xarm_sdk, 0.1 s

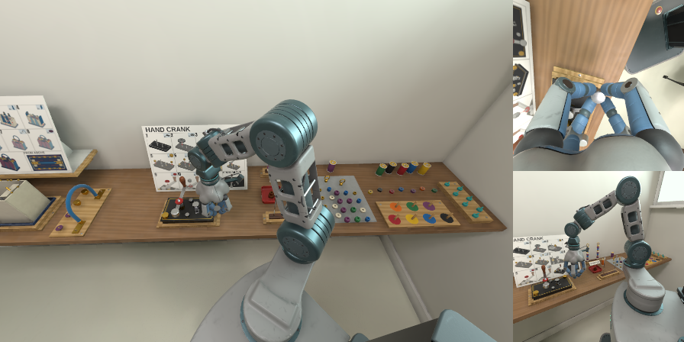R 424 -89 102, 0 0 -100, -34 94 0, 18, tips 0 -19 156, 18 0 157, 0 18 156, -18 0 157. Base. Head -43 45. Camera -1 107 742, 52 -48 -71, -68 -73 0
arm.set_servo_cartesian([423.7, -88.9, 101.9, 179.9, 0.2, -160.3])
arm.set_gripper_position(93)
arm.move_thumb(0.0, -18.8, 156.0)
arm.move_index(18.3, 0.0, 156.7)
arm.move_middle(0.0, 17.8, 156.5)
arm.move_ring(-18.2, 0.0, 156.5)
base.move(0.0, 0.0, 0.0)
head.move(-43.1, 45.0)

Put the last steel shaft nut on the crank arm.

arm.set_servo_cartesian([460.5, -67.2, 127.8, 179.9, 0.2, -140.8])
arm.set_gripper_position(15)
arm.move_thumb(0.0, 2.7, 143.1)
arm.move_index(-15.3, 0.0, 133.4)
arm.move_middle(0.0, -14.8, 133.9)
arm.move_ring(15.5, 0.0, 133.3)
